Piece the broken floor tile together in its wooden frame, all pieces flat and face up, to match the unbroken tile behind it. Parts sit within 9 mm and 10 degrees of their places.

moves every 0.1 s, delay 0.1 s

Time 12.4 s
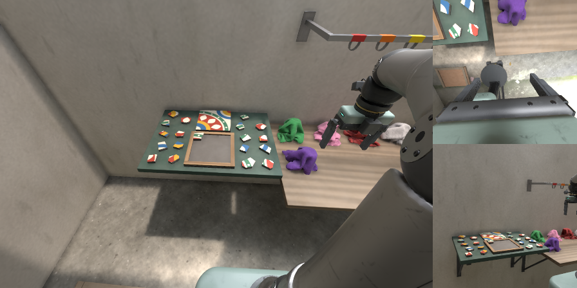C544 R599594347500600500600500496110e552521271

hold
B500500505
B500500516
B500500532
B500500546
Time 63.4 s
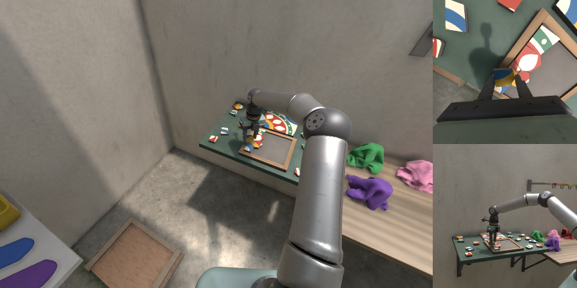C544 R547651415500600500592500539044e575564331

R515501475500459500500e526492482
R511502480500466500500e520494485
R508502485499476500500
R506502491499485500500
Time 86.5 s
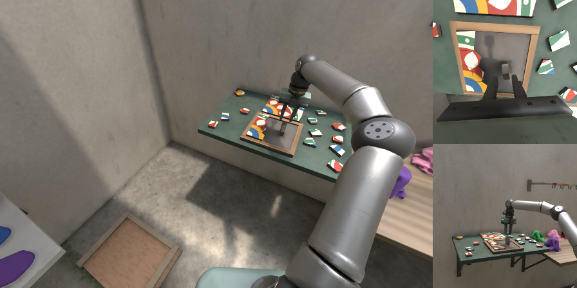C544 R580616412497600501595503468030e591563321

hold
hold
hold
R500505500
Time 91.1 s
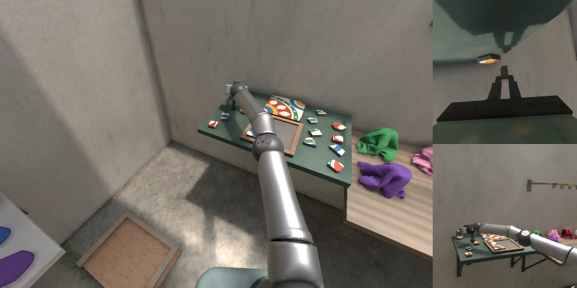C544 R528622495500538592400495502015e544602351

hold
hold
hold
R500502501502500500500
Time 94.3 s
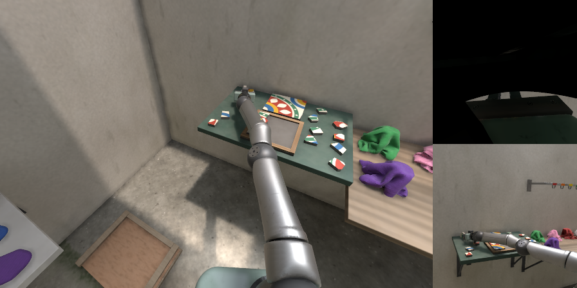C544 R546629499515522596401500516015e543613352

R511502498500506500500
R511499497500506500500
R512498497500506500500
R512499497499506500500
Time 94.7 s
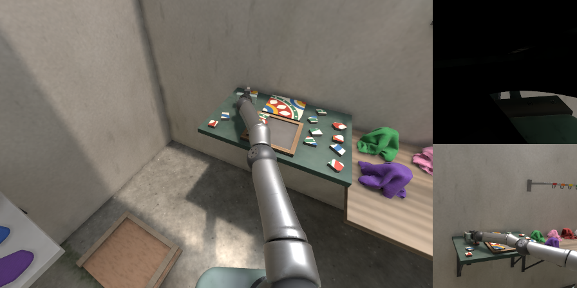C544 R552630498525522594403500525015e542613352

R510500497499505500500e501499500
R508499496500505500500
R503495497
R497491498
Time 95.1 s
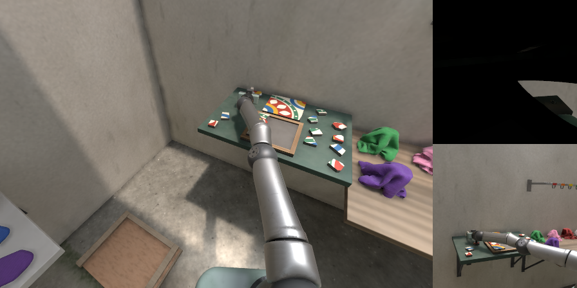C544 R556629497532523592405499533015e543611352

R497489498
R500489498
R504494498500498500500
R509497500500496500500
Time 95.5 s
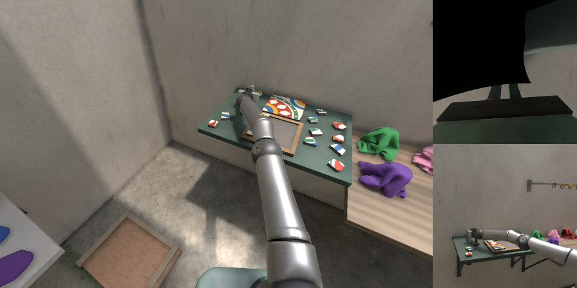C544 R555625496532523592405500532015e548604352

R516499500501494499500
R520499499503492499500
R524499497503491499500
R523500496502491500500
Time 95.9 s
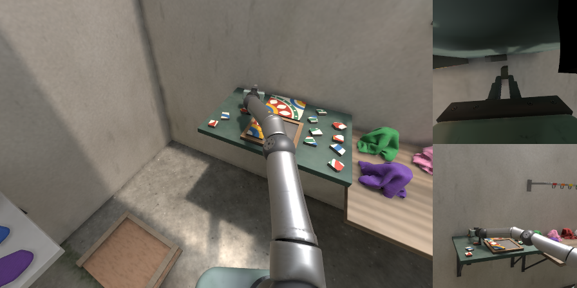C544 R563624495522520595403500523015e559598350

R522500496500491500500
R521500498498491500500
R516501499496493500500
R511500500496496500500
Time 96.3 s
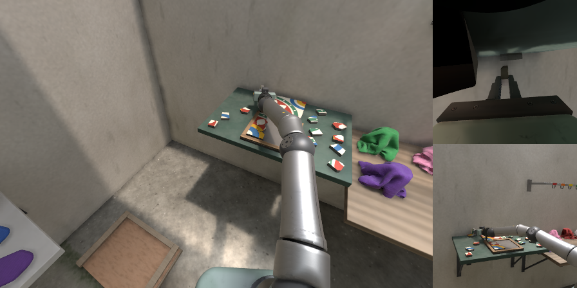C544 R573625494509521597400500510015e566597348

R508501501497498501500
R508500501497498501500
R508496501498497500500
R507494501498498500500
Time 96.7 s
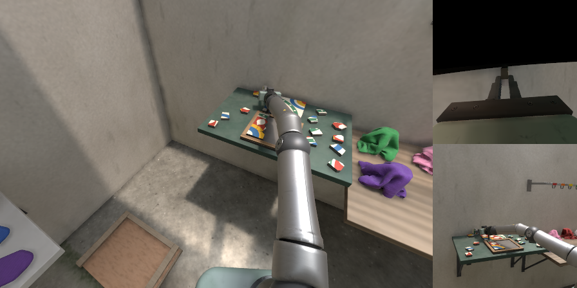C544 R576625494504526596400500505015e561597349

R505498501497499500500
hold
hold
hold
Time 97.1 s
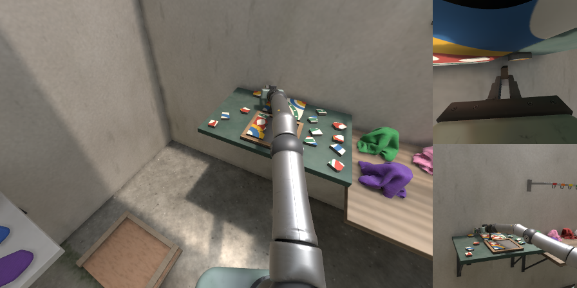C544 R578624495503529596400500503015e559600350

hold
R501503500501499500500
R501506501501497500500
R502509502501496500500
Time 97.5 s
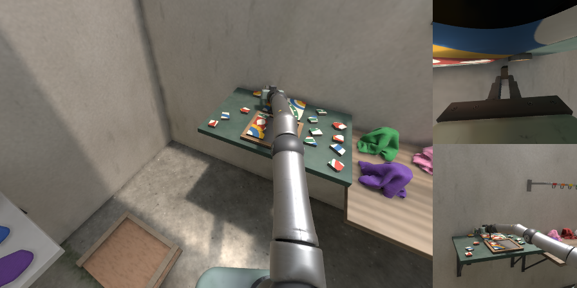C544 R578625495501529596400500501015e560601350

R501510502502496499500
R502508501502497500500
R501505500501497500500
R495502501500497500500
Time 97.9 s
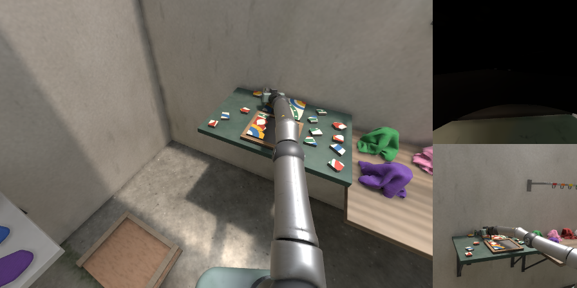C544 R579628495497527596400500496015e562607350

R491501501500498500500
R489500501500497500500
R489499500500496500500
R490500500500496500500
